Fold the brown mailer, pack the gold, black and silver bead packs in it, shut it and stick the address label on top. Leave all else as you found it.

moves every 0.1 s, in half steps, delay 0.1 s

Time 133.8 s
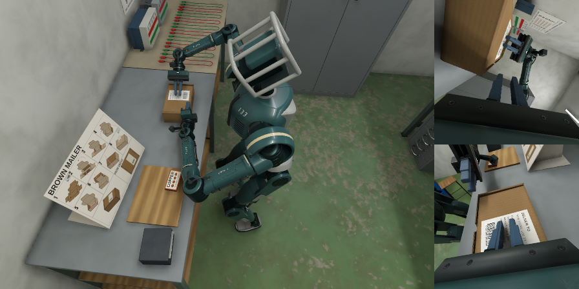C555 R448755514496557418400500505014e521701573 L464746488498509600485401509018e479730360

R555500497e551488506
R538516499e530492503
R514522501
R502518501
hold
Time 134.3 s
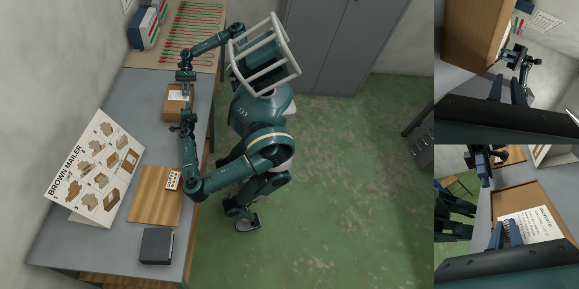C555 R456756514495557418400499505014e528699574 L464746488498509600485401509018e479730360

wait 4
L499502502
hold
hold
hold
R501472506502500497540 L498486489500500500540
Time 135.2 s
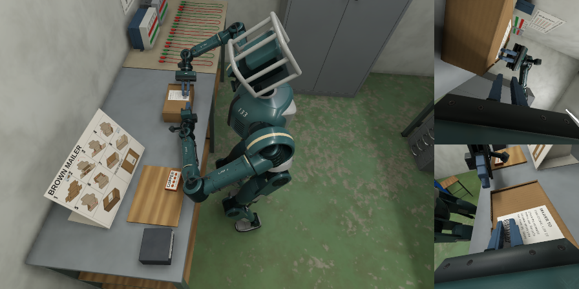C555 R456756514495556417400499505014e528700574 L464746488498509600485401509018e480730360

R504436515502500497540 L498472476500500500540
R511424536503500500540 L500462467500500500540
R520440560500500500540 L500464467500500500540
R524454578500500500540 L499466469500500500540
R525462582500500500540 L499466469500502500534
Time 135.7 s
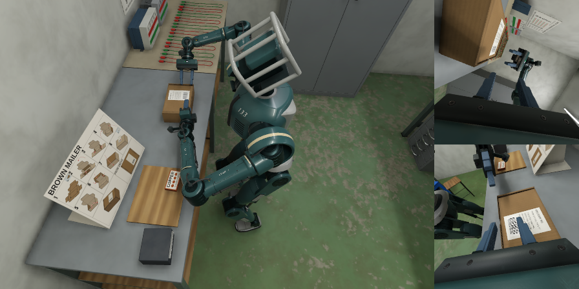C555 R460741526496558418400500505051e536697573 L464738481498509600486401509055e480722352

R524468574500500500540 L499464469
R520476566498500499540 L497466470
R515484546 L499480482
R508492526
R503498510 L500500500
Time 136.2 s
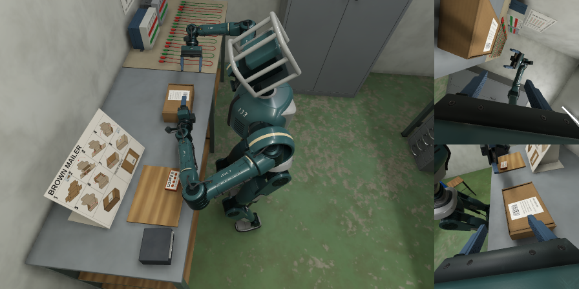C555 R465735540495557418400500506096e541696573 L464732475499509600485401509080e481715347

R500500503
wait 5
L501500498
hold
hold
hold
hold
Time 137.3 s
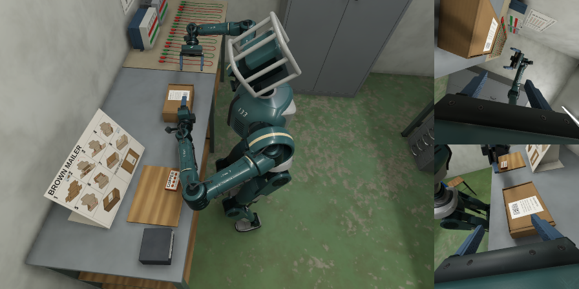C555 R465735541496557418400500505100e541696573 L464731475499509600486401509080e481716347

hold
hold
hold
hold
hold
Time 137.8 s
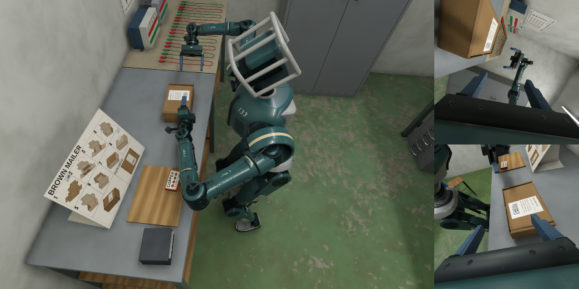C555 R465735541496557418400500505100e541696573 L464731475499509600486401509080e481716347

done
